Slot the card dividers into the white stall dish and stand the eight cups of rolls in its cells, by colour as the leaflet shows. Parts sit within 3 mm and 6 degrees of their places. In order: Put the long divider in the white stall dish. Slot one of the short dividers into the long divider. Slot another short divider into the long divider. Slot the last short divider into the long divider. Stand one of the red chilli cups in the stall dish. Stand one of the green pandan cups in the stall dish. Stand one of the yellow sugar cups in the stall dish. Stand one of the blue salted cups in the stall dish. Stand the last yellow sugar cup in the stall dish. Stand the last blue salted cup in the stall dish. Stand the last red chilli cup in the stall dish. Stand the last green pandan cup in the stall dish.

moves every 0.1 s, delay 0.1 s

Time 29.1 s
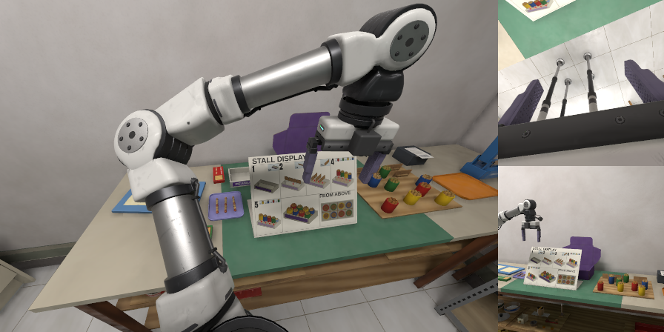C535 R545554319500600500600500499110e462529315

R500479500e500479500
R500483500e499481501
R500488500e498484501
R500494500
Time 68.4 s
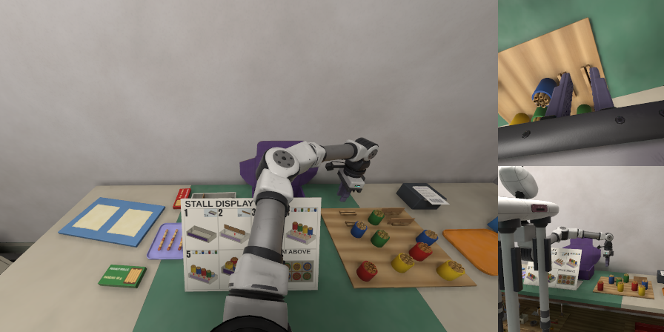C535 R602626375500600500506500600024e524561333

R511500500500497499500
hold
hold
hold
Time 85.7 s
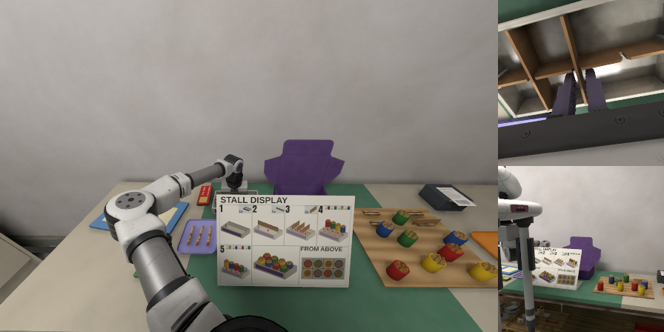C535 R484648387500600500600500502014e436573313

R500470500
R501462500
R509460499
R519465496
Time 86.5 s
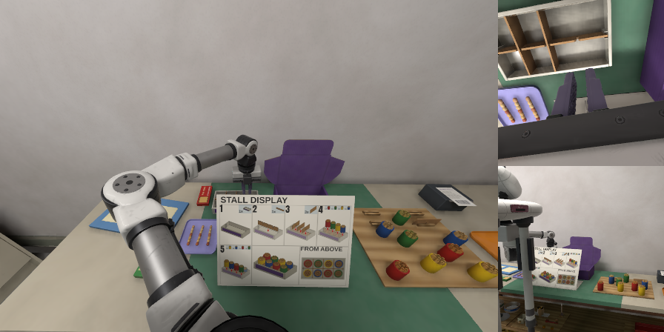C535 R504626383500600501599500515014e443560317

R556500489500480500500
R556500489500480500504
R557500490500480500500
R557500490500480500500
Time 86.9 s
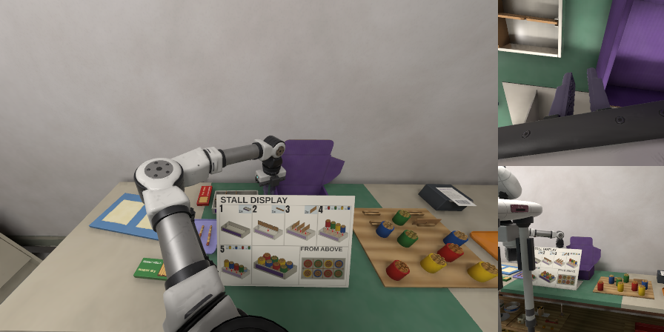C535 R527625378500600500591500542018e456558325

R556501490500480500500
R556500490500480500500
R557500490500480500500
R557500490500480500503
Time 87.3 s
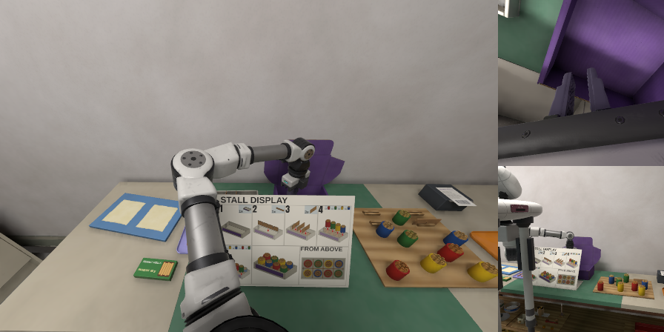C535 R551625374499600500575500566018e473557332

R556501490500480500500
R556500490501480499504
R557500490501481499500
R557500490501481500500
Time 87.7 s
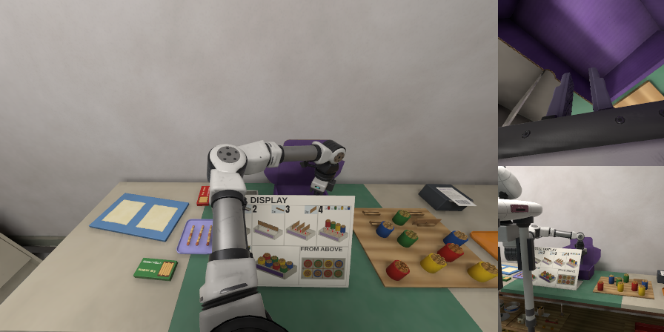C535 R574626370500600500554500584022e492557336

R557501490500480500500
R556500490500480500500
R556500490500480500503
R556500490501481500500
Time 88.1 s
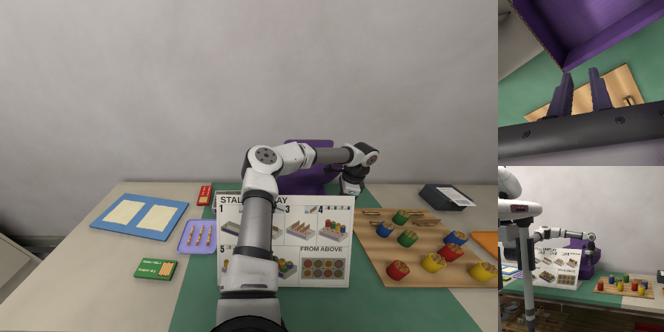C535 R598625365499600500527501596025e514559335

R553501490501482499500
R548500492501484499500
R535500494501487500500
R523500496501492500500
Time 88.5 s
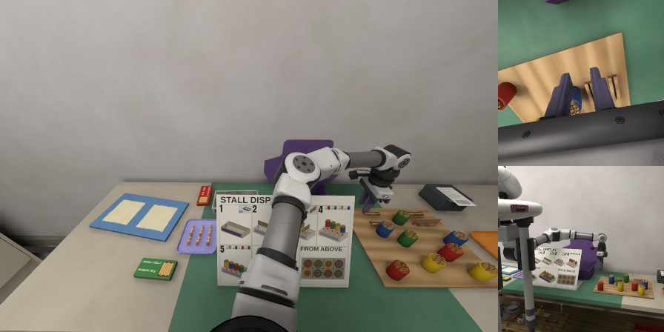C535 R617626361500600500504500600025e533562330

R511501499500496500500
R504500500
hold
hold
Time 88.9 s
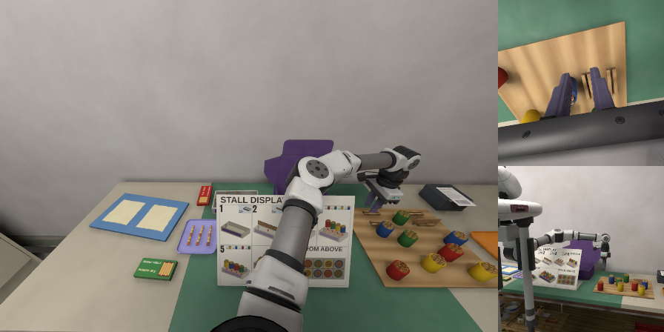C535 R620626361499600500501500600025e537563329

hold
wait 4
B500496500
B500490500
R500500500 B500483500
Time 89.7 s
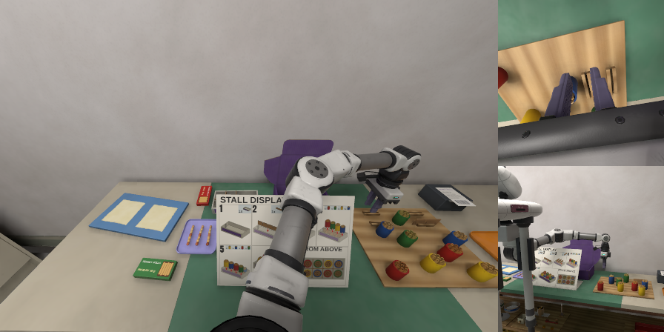C535 R620625361500600500501500600025e537563329

B500478500
B500473500
B501469500
B501465500
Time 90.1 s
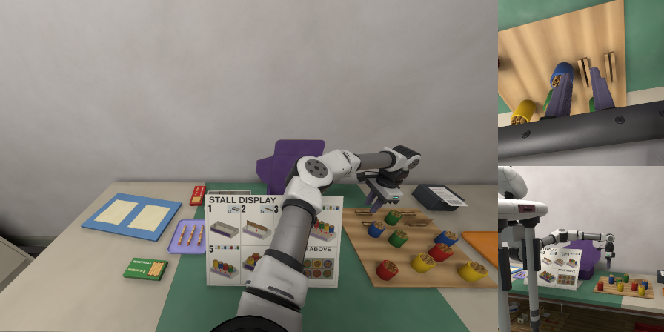C535 R620625361500600500501500600025e536563329

B500462500
B500459500
B500457500
B501456500
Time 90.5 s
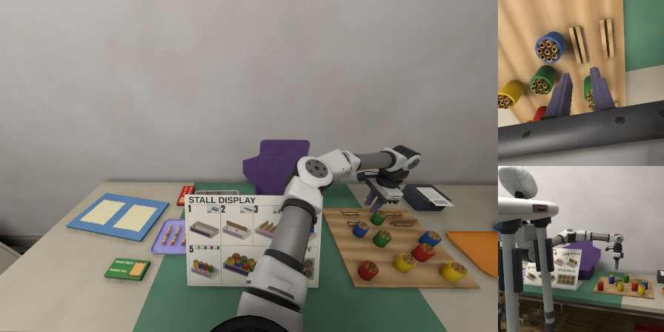C535 R620625361500600500501500600025e536563329

B501455500
B501456500
B500457500
R500500500 B500458500
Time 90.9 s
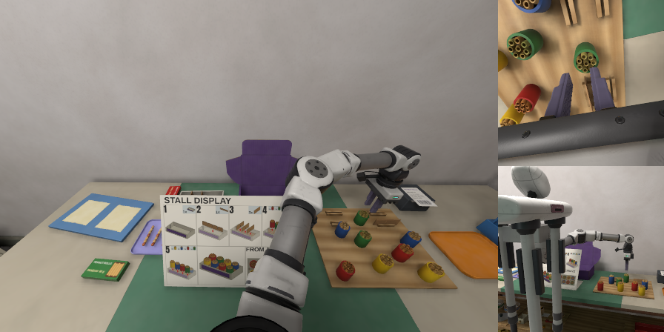C535 R620626361500600500501500600025e536563329

B500460501
B500464501
B500468500
B501472500
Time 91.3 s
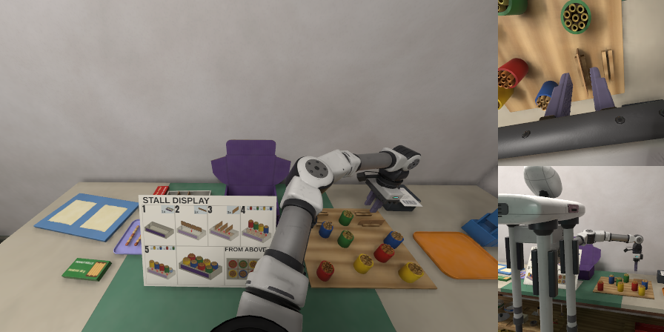C535 R620626361499600500501500600025e536563329

B501476500
B500481500
B500487500
B500493500
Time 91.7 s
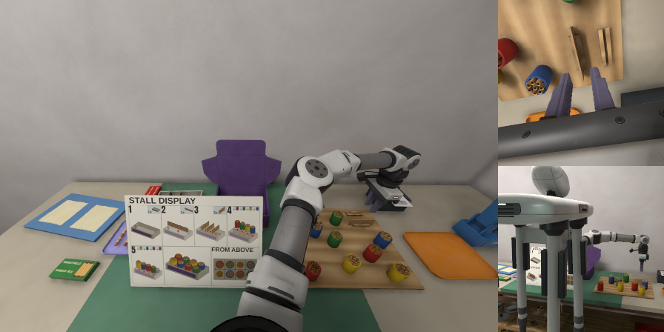C535 R620626361499600500501500600025e536563329

hold
hold
hold
hold
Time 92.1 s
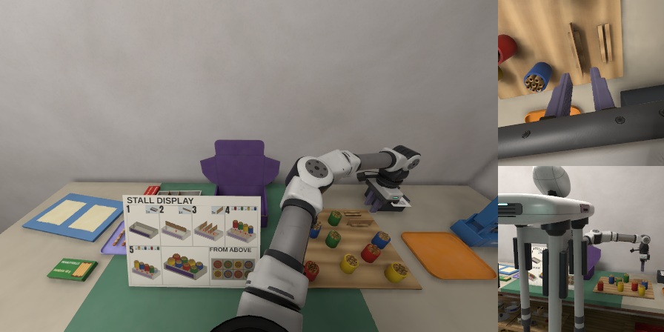C535 R620625361500600500501500600025e536563329

hold
R503507499
R505515498
R507527496
R508534496500501500500
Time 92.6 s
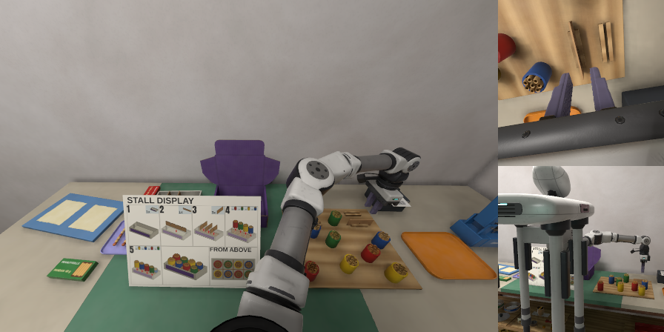C535 R621629361500600500501500600025e538566329

R506537497
R502533499
R500525500
R500517500
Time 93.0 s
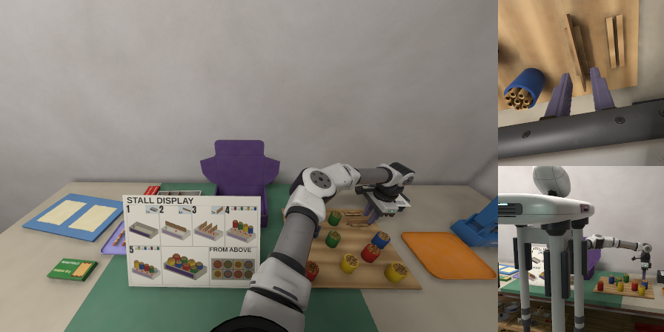C535 R623644359499600500502500600025e540573328

R500508500
hold
hold
R500500500500500499475
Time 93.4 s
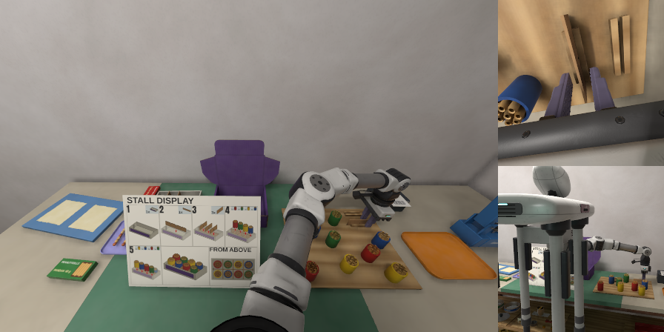C535 R623647360500600500502500600025e540574328

hold
R500500500500500500500
hold
hold
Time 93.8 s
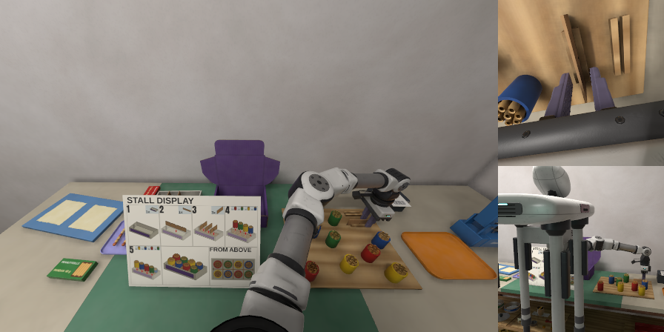C535 R623647359500600500502500600014e540574329

hold
hold
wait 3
R500493500
R500485500
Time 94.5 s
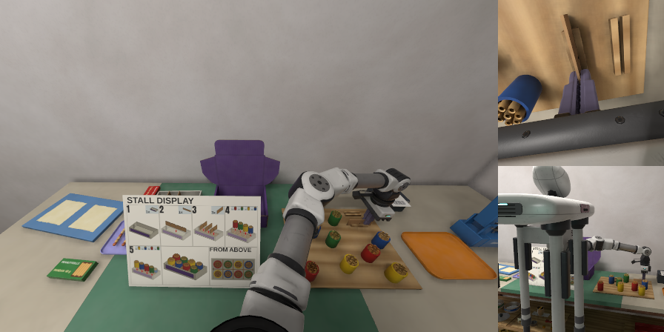C535 R623646359500600500502500600002e540574329

R500472501
R500463501
R500457501
R500459500
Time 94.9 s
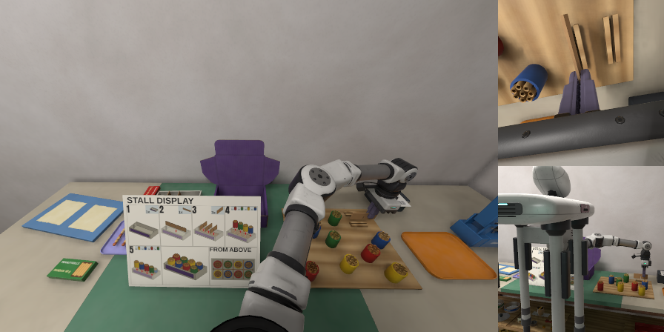C535 R623632360500600500502500600002e539567328

R500468500
R500479500
R500490500
hold
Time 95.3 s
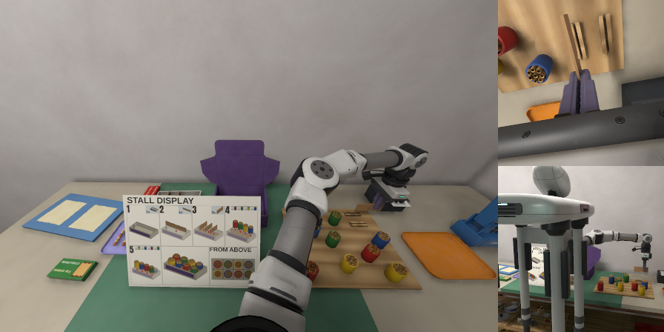C535 R623622360500600500502500600002e539562327

hold
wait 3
R500501500
hold
hold
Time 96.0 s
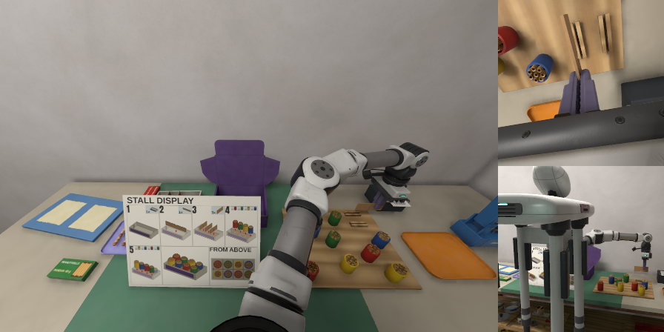C535 R623622359500600500502500600002e539562327

hold
B500501500
B500505500
B500510500
B500515500
B500520500
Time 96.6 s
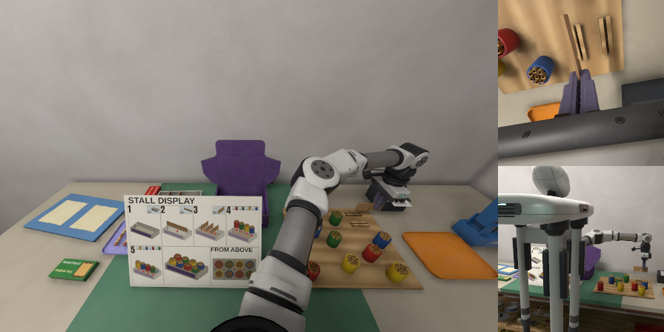C535 R623622359500600500502500600002e538562327

B500524500
B500528500
B500532500
B501536500
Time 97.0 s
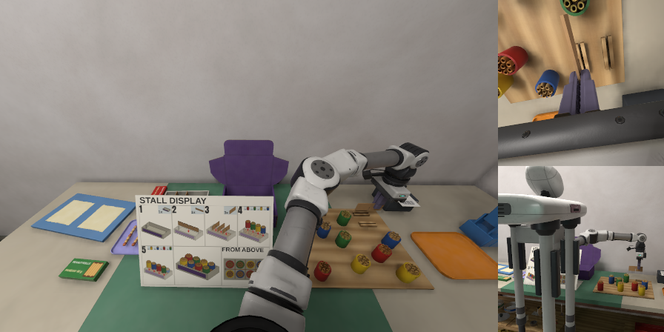C535 R623622359500600500502500600002e537562327

B501539500
B500541500
B500543500
B500545500
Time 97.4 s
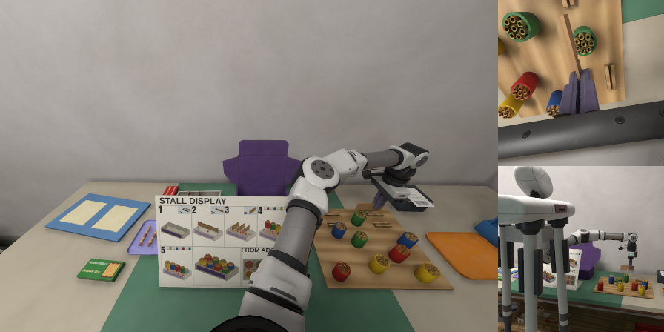C535 R623622359500600500502500600002e537562327

B501546500
B500545500
B500544500
B500544500
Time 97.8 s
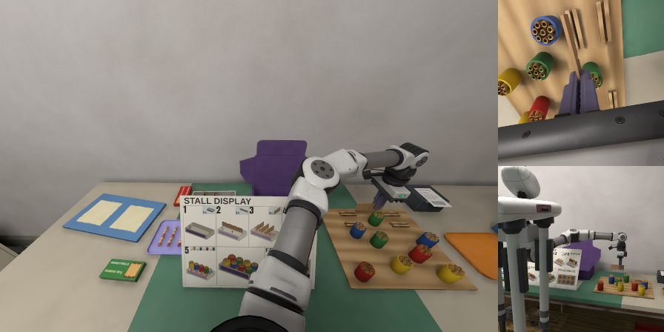C535 R623622359500600500502500600002e537562327

B501542500
B501540500
B500537500
B500534500
